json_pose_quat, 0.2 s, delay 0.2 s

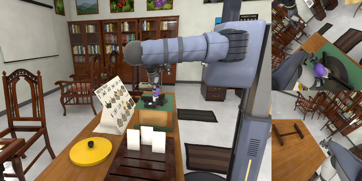R 420 -414 240, 4 3 -100, 62 -78 0, 96, tips 14 -27 114, 21 121 115, 4 122 115, -12 122 112, -28 115 94. L 412 -95 192, 0 0 -100, -4 100 0, 51, tips 16 -14 125, 24 -79 126, 6 -80 126, -10 -41 66, -21 -40 59. Base. Camera 167 881 501, 35 -89 -30, -93 -36 -2
{"right": {"position": [0.420, -0.414, 0.240], "rotation": [0.008, -0.943, -0.331, -0.022], "gripper": 0.096, "thumb": [0.014, -0.027, 0.114], "index": [0.021, 0.121, 0.115], "middle": [0.004, 0.122, 0.115], "ring": [-0.012, 0.122, 0.112], "little": [-0.028, 0.115, 0.094]}, "left": {"position": [0.412, -0.095, 0.192], "rotation": [0.001, -0.021, 1.000, 0.001], "gripper": 0.051, "thumb": [0.016, -0.014, 0.125], "index": [0.024, -0.079, 0.126], "middle": [0.006, -0.080, 0.126], "ring": [-0.010, -0.041, 0.066], "little": [-0.021, -0.040, 0.059]}, "base": [0.000, 0.000, 0.000]}

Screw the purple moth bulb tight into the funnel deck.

{"right": {"position": [0.420, -0.414, 0.241], "thumb": [0.016, -0.028, 0.114], "middle": [0.004, 0.122, 0.116], "little": [-0.028, 0.118, 0.091]}, "left": {"position": [0.411, -0.095, 0.192], "rotation": [0.000, -0.328, 0.945, 0.002], "thumb": [0.016, -0.013, 0.125]}}
